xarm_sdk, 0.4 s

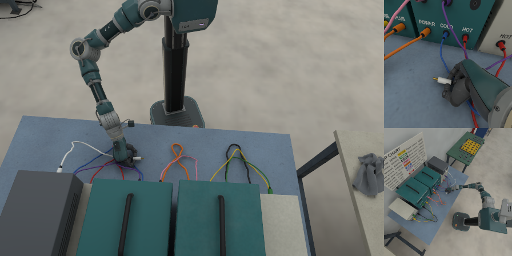R 505 -366 0, 21 48 -86, 92 -40 0, 1, tips 18 34 106, 19 57 107, 7 44 67, -10 40 60, -21 40 54. Base. Camera 973 -333 1108, -44 21 -87, 31 95 8
arm.set_servo_cartesian([505.2, -366.4, -0.4, -179.9, -31.2, 66.2])
arm.set_gripper_position(11)
arm.move_thumb(17.9, 34.2, 106.0)
arm.move_index(18.6, 57.4, 106.7)
arm.move_middle(6.6, 43.5, 67.2)
arm.move_ring(-9.6, 39.8, 59.7)
arm.move_little(-20.8, 39.7, 54.0)
base.move(0.0, 0.0, 0.0)

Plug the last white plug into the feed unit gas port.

arm.set_servo_cartesian([502.4, -363.4, 2.5, -179.4, -31.7, 65.9])
arm.set_gripper_position(0)
arm.move_thumb(19.8, 51.9, 95.0)
arm.move_index(22.5, 39.4, 96.9)
arm.move_middle(6.6, 44.5, 63.7)
arm.move_ring(-9.7, 40.4, 57.9)
arm.move_little(-21.1, 40.9, 51.2)
base.move(-0.1, 0.0, 0.0)
